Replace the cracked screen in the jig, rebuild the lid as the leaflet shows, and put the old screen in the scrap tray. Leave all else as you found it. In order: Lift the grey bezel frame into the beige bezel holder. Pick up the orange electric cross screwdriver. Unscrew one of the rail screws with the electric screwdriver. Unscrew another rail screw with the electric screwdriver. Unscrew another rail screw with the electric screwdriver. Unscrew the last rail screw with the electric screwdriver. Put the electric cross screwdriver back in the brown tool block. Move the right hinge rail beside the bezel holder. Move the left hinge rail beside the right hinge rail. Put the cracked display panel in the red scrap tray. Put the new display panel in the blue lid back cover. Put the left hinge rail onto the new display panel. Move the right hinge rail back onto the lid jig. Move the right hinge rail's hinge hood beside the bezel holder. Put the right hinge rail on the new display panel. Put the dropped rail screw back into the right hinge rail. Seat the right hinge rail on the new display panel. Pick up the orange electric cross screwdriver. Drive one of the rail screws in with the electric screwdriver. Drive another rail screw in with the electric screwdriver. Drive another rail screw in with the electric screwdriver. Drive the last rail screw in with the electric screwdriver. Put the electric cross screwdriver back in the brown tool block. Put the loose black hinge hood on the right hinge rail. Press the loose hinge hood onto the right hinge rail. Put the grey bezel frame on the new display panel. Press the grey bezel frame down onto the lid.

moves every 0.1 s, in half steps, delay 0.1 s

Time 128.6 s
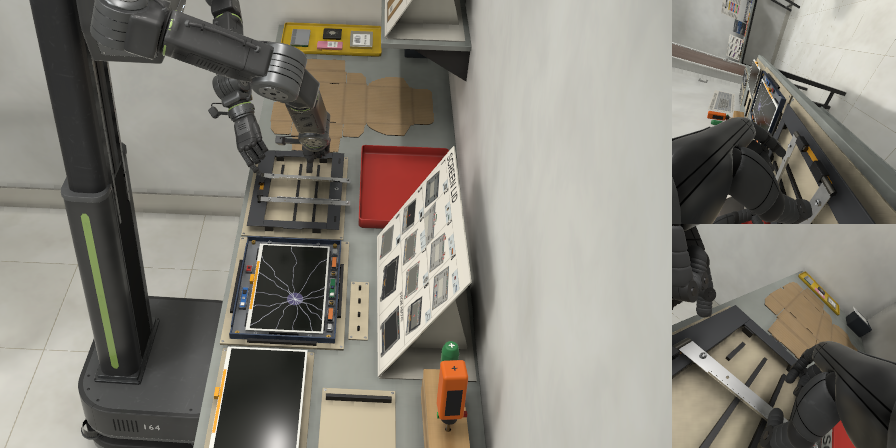C539 R489820694498600500504500600020t514517591i514562592m505537563r492534555l482533550e475718628 L459818691548588496503503600036t513494604i513428605m505463562r492466555l482467550e430745781

R500498498t500499503i499503504
Rt500492510i498511511
Rt501481513i499521512
R498498498t501477510i500523507
Rt499482504i501515502
Ri501506499
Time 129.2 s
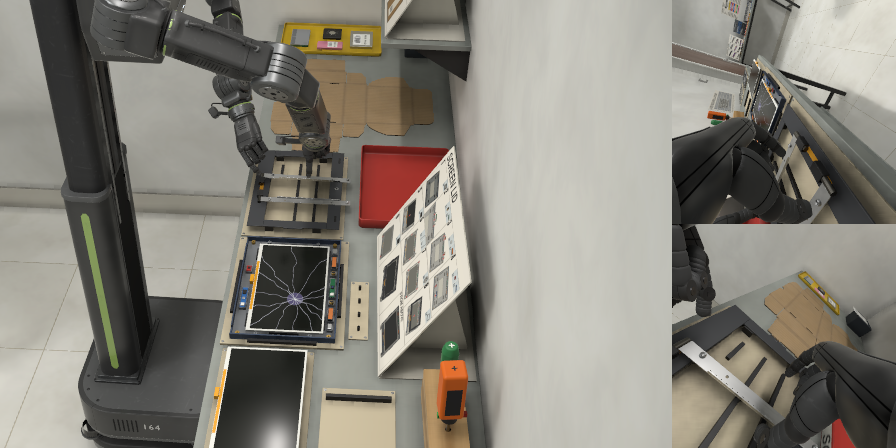C539 R489820694498600500504500600047t515500604i512583604m505537563r492534555l482533550e475718628 L459818691548588496503503600036t513494604i513428605m505463562r492466555l482467550e430745781

Rt498496499
hold
hold
R495498483500510500500t500501500i500498501 L502498500498492502500
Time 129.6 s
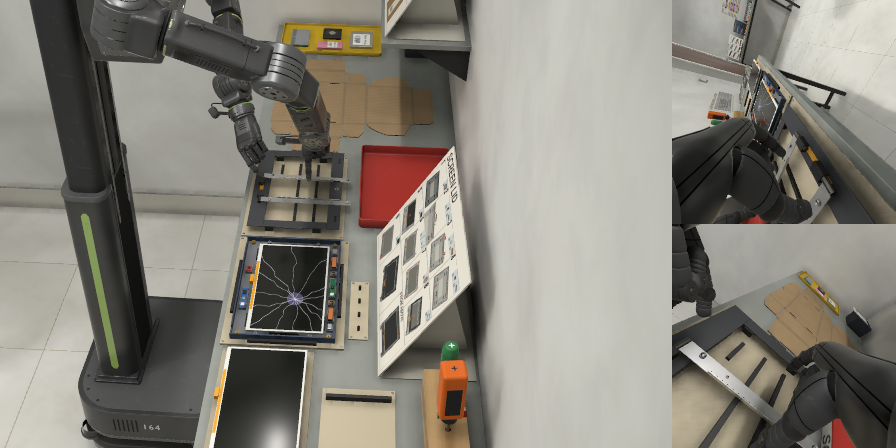C539 R489820694498600500504500600060t513490604i513589604m505537563r492534555l482533550e475718628 L459818691548588496503503600036t513494604i513428605m505463562r492466555l482467550e430745781

R490498467500522500500 L506498501495482505500
R486498448500534500500 L511500502493472507500e479510496
R484498436500540500500t500502501i500498501 L513500502492464510500e475512495
R483496430500546500500 L515500503490460510500
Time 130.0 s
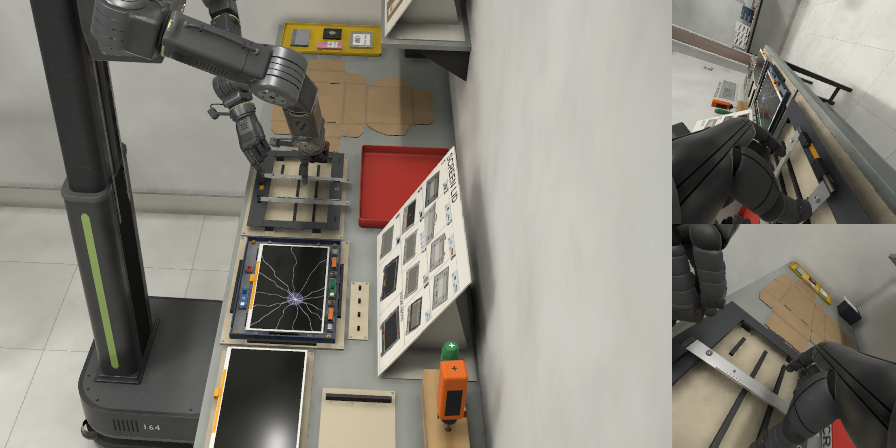C539 R488820689498600501517500599058t513491604i513587605m505537563r492534555l482533550e475718623 L460818692545589498493506600036t513494604i513428605m505463562r492466555l482467550e428746781

R482496428500548500500t500503501i500498501 L517500503490458510500
R482498428502548500500 L517500505490458512500
R480498428502548500500t500503500i500498500 L517500505490458512500
R480498428502548500500t500504501i500496501e456528409 L517500505490458512500
